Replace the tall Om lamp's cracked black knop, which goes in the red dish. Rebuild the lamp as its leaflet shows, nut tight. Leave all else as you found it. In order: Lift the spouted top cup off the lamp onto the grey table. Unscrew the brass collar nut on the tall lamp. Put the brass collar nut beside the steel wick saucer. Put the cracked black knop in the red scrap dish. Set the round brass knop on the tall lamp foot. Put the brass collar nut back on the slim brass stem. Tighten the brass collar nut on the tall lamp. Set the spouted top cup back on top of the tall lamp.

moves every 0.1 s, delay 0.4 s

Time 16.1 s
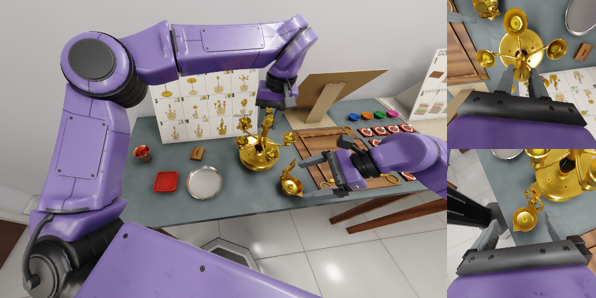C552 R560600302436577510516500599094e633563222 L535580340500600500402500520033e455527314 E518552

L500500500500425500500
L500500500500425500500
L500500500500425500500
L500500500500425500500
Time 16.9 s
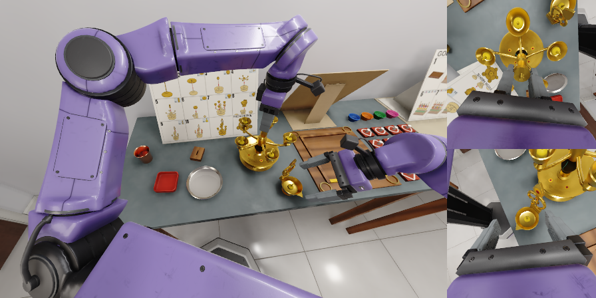C552 R561599301436577510516500599094e633563221 L535580340500600500464500407033e455526313 E518552

L500500500500425500500
L500500500500425500500
L500500500500424500500
L500500500500424500500e504493493
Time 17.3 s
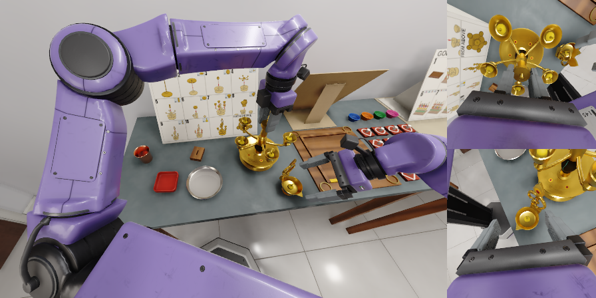C552 R561599301436577510516500599094e633563221 L535580340500600500546500411033e456524312 E518552

L500500500500424500500
L500500500500425500500
L500500500500425500500
L500500500500425500500
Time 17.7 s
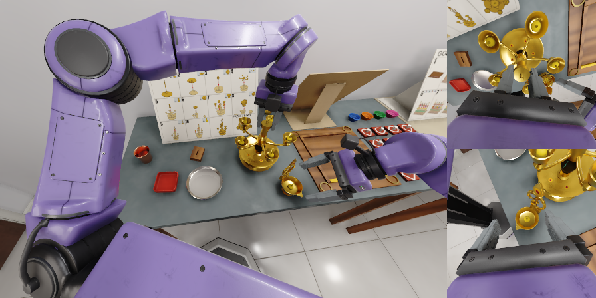C552 R561599301436577510516500599094e633563221 L535580340500600500597500474033e456523311 E518552

L500500500500425500500
L500500500500425500500
L500500500500425500500e506492490
L500500500500424500500
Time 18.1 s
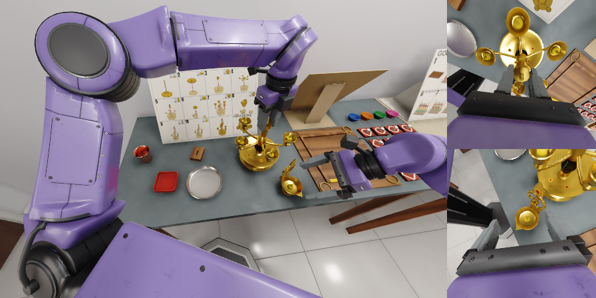C552 R561599301436577510516500599094e633563221 L535580340500600500584500555033e457521308 E518552

L500500500500428500500
L499500500500448500500
L499500500500470500500
hold
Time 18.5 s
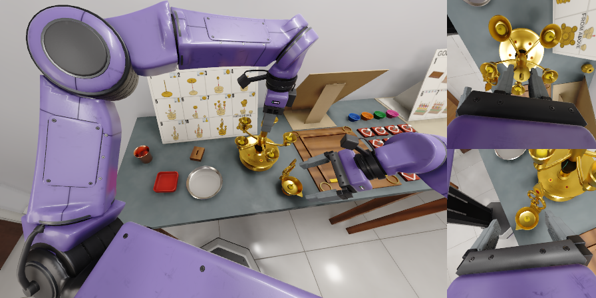C552 R561599301436577510516500599094e633563221 L535580340500600500516500599033e458519306 E518552

hold
hold
hold
hold
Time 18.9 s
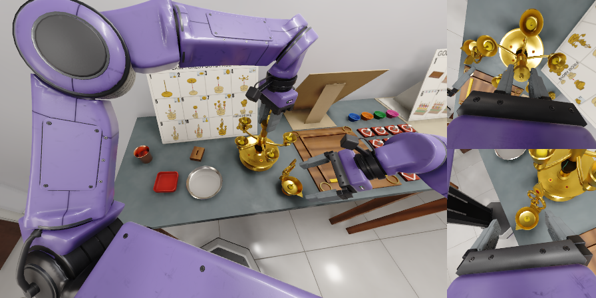C552 R561599301436577510516500599094e633563221 L535580340500600500454500589033e459517303 E518552

L500500500500500500510
hold
hold
hold
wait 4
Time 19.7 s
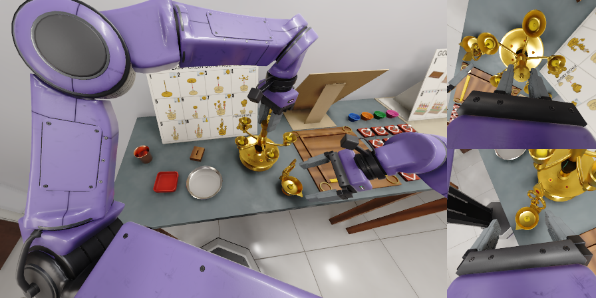C552 R561599301436577510516500599094e633563221 L535580340500600500451500587033e460517303 E518552

L500500500500513500500
L500500500500535500500
L500500500500555500500
L499500500500568500500
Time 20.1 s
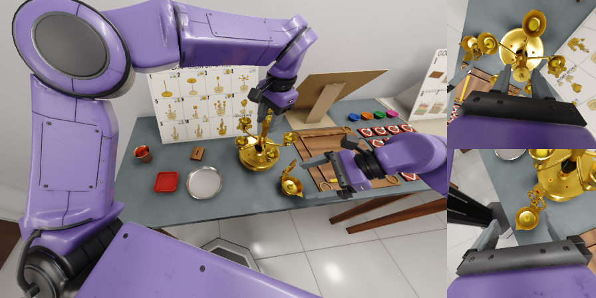C552 R561599301436577510516500599094e633563221 L535580340500600500451500587043e460517303 E518552

L500500500500573500500
L500500500500575500500
L500500500500575500500
L500499500500575500500
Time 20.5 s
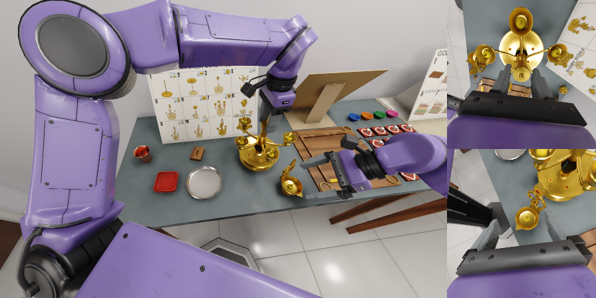C552 R561599301436577510516500599094e633563221 L535580340500600500487500599043e459518305 E518552

L500500501500575500500e499504504
L500500500500575500500
L500500500500575500500
L500500500500575500500
